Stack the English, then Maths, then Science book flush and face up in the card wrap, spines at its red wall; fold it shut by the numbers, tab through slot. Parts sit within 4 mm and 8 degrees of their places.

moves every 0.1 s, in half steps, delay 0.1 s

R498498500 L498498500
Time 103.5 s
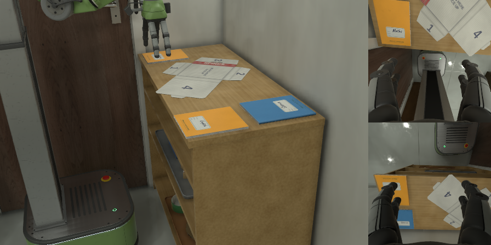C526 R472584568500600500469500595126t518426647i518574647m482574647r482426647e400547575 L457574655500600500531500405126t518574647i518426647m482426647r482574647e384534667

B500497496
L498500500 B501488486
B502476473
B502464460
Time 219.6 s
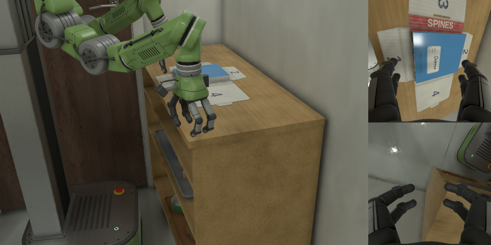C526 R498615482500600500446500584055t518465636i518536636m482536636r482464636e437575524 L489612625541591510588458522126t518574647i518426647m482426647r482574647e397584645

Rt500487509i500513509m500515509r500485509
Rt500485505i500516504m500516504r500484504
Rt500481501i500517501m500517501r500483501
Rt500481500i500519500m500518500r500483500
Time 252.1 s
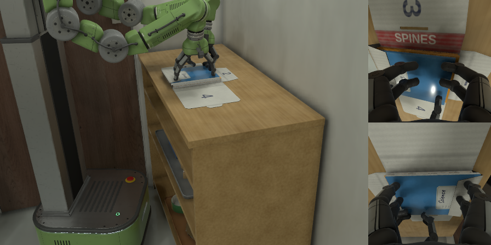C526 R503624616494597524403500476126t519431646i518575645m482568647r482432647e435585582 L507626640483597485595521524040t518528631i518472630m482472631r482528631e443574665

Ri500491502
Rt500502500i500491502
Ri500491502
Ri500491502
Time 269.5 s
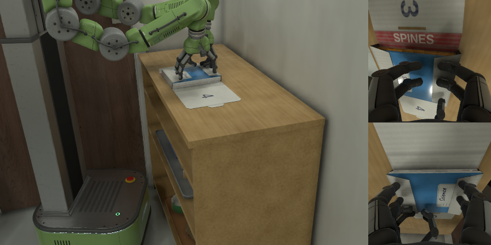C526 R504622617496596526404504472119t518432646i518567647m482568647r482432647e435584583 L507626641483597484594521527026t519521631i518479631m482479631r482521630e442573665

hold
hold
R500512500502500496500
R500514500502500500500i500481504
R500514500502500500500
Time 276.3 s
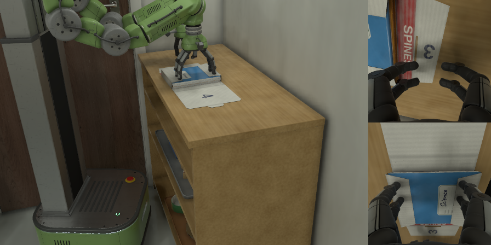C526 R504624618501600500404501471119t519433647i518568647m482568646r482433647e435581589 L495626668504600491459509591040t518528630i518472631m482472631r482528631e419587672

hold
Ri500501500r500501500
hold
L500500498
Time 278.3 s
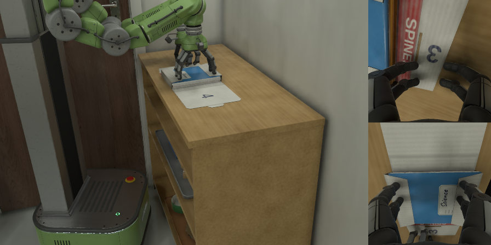C526 R504624618500600501404501471121t518432647i518569646m482568647r482432647e435582589 L497633667508598483451519585043t518531631i518472631m482472631r482528630e418592672

L500494496485498515500t500492499
Ri500498501 L500494494489500522500t500492498
L502494492489500526500t500492498
L502494492489500526500t500491497
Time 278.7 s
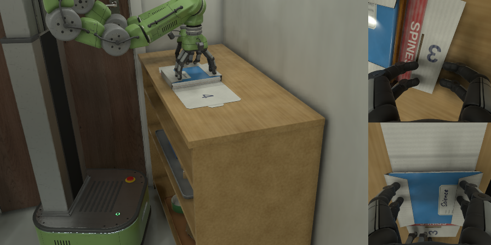C526 R504624618500600501404501471121t518432647i518569646m482569647r482432647e435582589 L497632667493596472448521583042t518530632i518472631m482472631r482528630e426588674

Rt501501501i500497501 L502494492489500526500
L502494492489500526500t500491497
Rt501501500 L500496494493498516500t500491497
Ri500497501m500498500e490514498 L500498494498498506500e508478500
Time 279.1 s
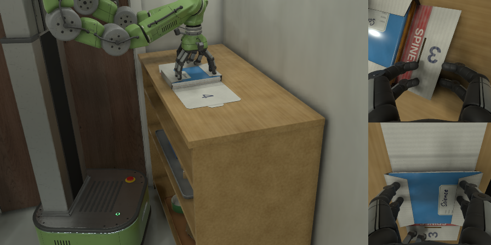C526 R504624618500600501404501471121t519432647i518569647m482568647r482432647e435582589 L497631666478591466446518582041t518529631i518472631m482472631r482528630e434582676

Rr500501500
hold
Rt500501500i500496501
Lm500501500
Rr500502501
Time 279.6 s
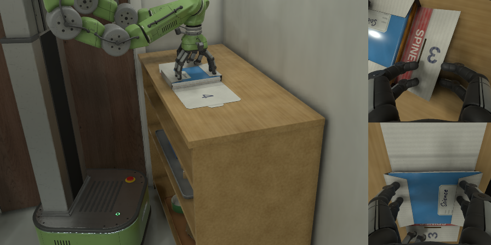C526 R504624618500600500404500471121t519432646i518569646m482568646r482432646e435582589 L496631666478591465445518582040t518528630i518472631m482472631r482528630e435579676

Rt499502501m500498501 L500500494500500500500
L498498490494510500500
L496496488488520500500
L497494486484526499500
L497496486482528499500
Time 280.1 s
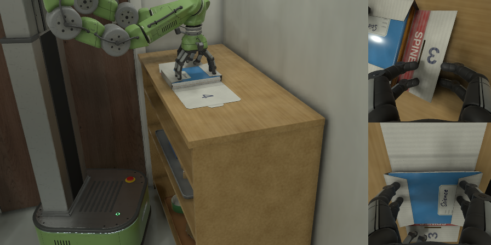C526 R504624618500600501404501471121t519432647i518569646m482568646r482432647e435582589 L496631666475590464452521585039t518527630i518472631m482472631r482528630e436578676

Ri500495502 L495496486482532497500t501494499
L493494486482532495500t501495499
L493496486486530496500t500495500
Rr500502500 L492498488488528496500t500496500
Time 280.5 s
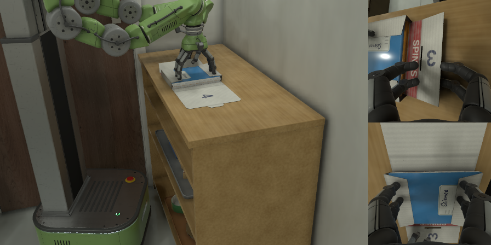C526 R504624618501600501404501471121t519432647i518569646m482568646r482432647e435582589 L495629664468585459472533590038t519526629i518472631m482472631r482528630e439573677

L492498492490526492500
Rt499501500i500494502m500498501 L490498494493524484500t500497501
L490502494503518468500
L490504494512506452500t500498501e411546483
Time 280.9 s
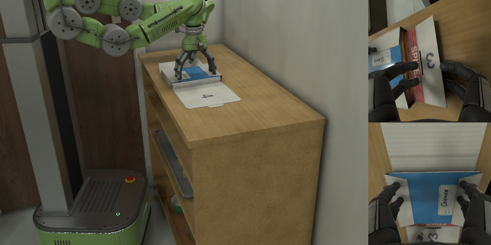C526 R504624618500600501404501471121t518432647i518569646m482569646r482433646e435582589 L494629663466585460493540591037t519525630i518472631m482472631r482528630e439571676

Rm500497502 L494504492514490448500
L500502490514476452500t500499501
Ri500494502 L506494490507464466500
Ri500494502r500501501 L508490492501460484500t499503500
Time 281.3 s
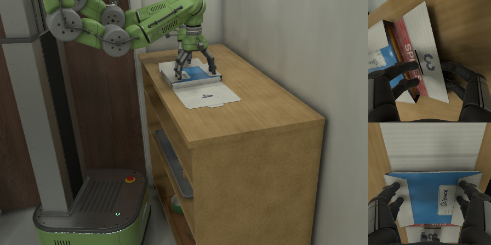C526 R504624618500600501404500471121t518432646i518568647m482568647r482432646e435582589 L494630663499595468501532595036t519524631i518472631m482472631r482528631e419582673

L510488494498466500500
L508488496496478508500
Rm500498500 L504490496496488508500t500501500r500499500
Rt501501501
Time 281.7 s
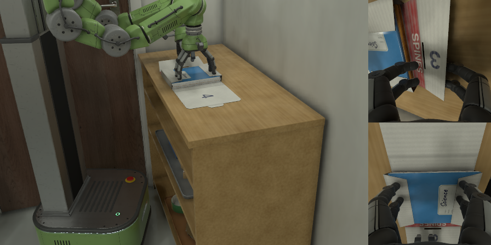C526 R504624618500600501404500471120t518432646i518568647m482568647r482432647e435582589 L496628661510595469479532592039t518527631i518472631m482472631r482528631e415585672

hold
hold
L502486494506496502500
L505474484512494506500r500499499
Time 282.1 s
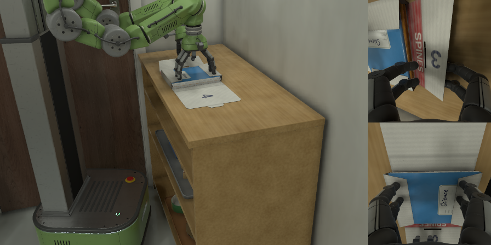C526 R504624618500600501404500471121t518432647i518568647m482568647r482432647e435582589 L496628661509594468477533592039t518527631i518472631m482472631r482528631e416584672

R496514498504500498500r500501500 L507472476516496507500
R496514496508500500500t500502500 L509474472516498505500t500500499
R496512496512500500500 L509478468514500504500
R496512494516500503500m500500499r500499500 L509482466510500504500r500499500
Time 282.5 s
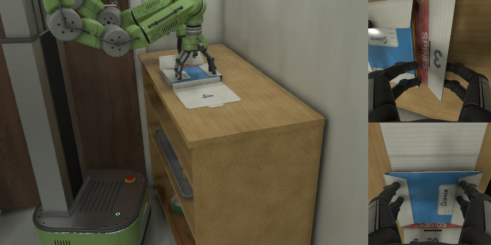C526 R504624618500600502404500471121t519432647i518569647m482567647r482433647e435582588 L498622657507597478473523594040t518528631i518472631m482472631r482528630e419581671

R496510494520500503500i500493502m500501500 L509488464506500502500
R496510494520500503500m500502500 L509492464t501500500
R496510494518500503500i500492502 L507496468
R496510494516500503500 L507498470t501503500i500498500m500497500r500502500
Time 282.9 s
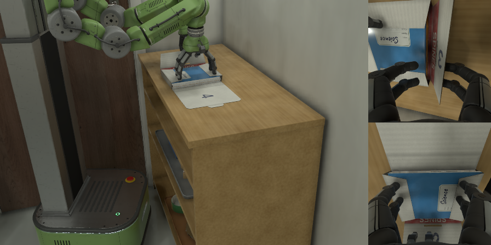C526 R504624618496599515404500471122t518432646i518569646m482568647r482432647e436583585 L500619649505599484472517595040t519528630i518472631m482472631r482528630e424580669

R496510494514500500500 L507498470496500498500t500504500i500497500r500504500
Ri500492502 L509498468492500498500
R496512498504500498500 L507498468486500496500t499504503i500496502m500496502r500506503
L507496470484500495500
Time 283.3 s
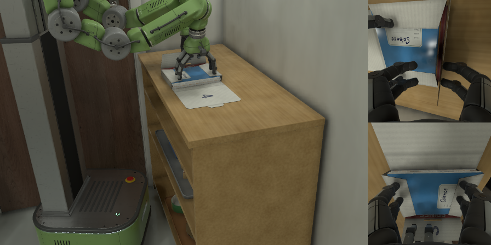C526 R504623617494598521404500471122t518431646i518569646m482568647r482432647e437584584 L502619644505598481472520594046t519531630i518470631m482470631r482531630e426580668

Ri500491503 L505500476480500495500
L505506480478500493500t500499500r500500501
Rt501503502 L504512486480500493500r500499500
L502514488482500493500
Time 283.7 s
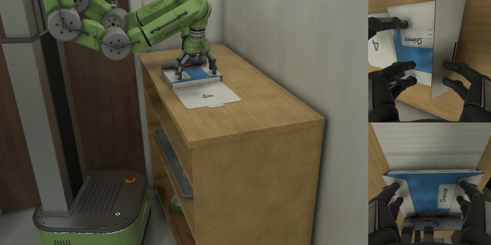C526 R504623617494597521404500471122t518431646i518569646m482568647r482432647e437584584 L503619638509594468473533591052t518535633i518467633m482467633r482535633e425584669

L502518492488500496500r500498500
L502520494494500498500r500498500
Ri500490503 L500516496
Rt500504500 L500510498
